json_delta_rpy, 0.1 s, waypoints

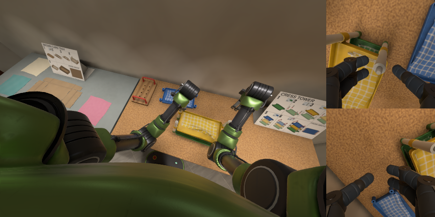R 536 -372 251, 0 1 -100, -86 50 0, 21, tips 0 -20 145, 12 18 146, -12 18 147. L 475 -31 223, -11 -1 -99, 99 12 -11, 37, tips 0 28 145, 12 -27 147, -12 -26 147. Base. Camera 96 13 870, 45 10 -89, 22 -97 0

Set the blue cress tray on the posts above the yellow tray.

{"right": {"position": {"x": -0.3, "y": 0.1, "z": 0.2}, "rotation": {"roll": -0.3, "pitch": 0.1, "yaw": 0.0}, "grip": 0.17, "thumb": {"thumb_x": 0.0, "thumb_y": -0.1, "thumb_z": 0.0}, "index": {"index_x": 0.0, "index_y": -0.4, "index_z": 0.0}, "middle": {"middle_x": 0.0, "middle_y": 0.9, "middle_z": 0.0}}, "left": {"position": {"x": 0.1, "y": -0.2, "z": 2.1}, "rotation": {"roll": 0.0, "pitch": -0.6, "yaw": 0.0}, "thumb": {"thumb_x": 0.0, "thumb_y": -0.1, "thumb_z": 0.0}, "index": {"index_x": 0.0, "index_y": -0.9, "index_z": -0.5}, "middle": {"middle_x": 0.0, "middle_y": 0.1, "middle_z": 0.1}}, "base": {"forward": -0.1, "left": -0.2, "turn_left": 0.0}}
